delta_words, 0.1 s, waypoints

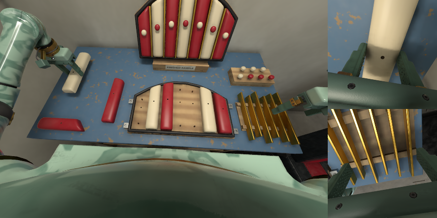R 471 367 153, 1 100 1, 100 -1 -6, 110. L -438 416 380, 0 100 -1, -100 0 4, 52. Base. Head 3 66. Camera 472, 0 91 41, 100 0 0

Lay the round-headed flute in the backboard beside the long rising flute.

R right 1 tipleft 1 L right 43 up 42 near 11 ccw 15 close 10 B500500500 E502499
